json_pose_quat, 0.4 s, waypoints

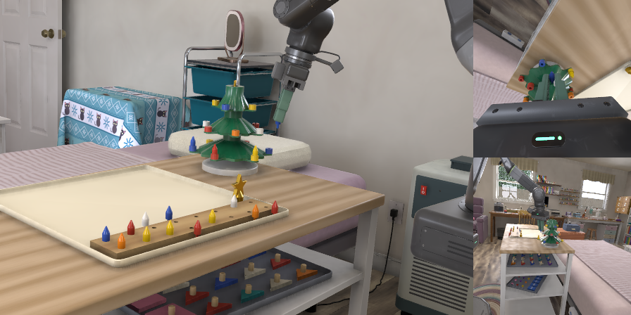R 591 19 933, 16 19 -97, -76 65 1, 10. Base. Camera -380 1074 1158, 70 -67 -22, -68 -73 6
{"arm": {"position": [0.591, 0.019, 0.933], "rotation": [0.112, -0.414, 0.902, 0.056], "gripper": 0.010}, "base": [0.000, 0.000, 0.000]}

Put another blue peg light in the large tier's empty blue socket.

{"arm": {"position": [0.617, 0.012, 0.897], "rotation": [0.112, -0.434, 0.892, 0.055], "gripper": 0.008}}
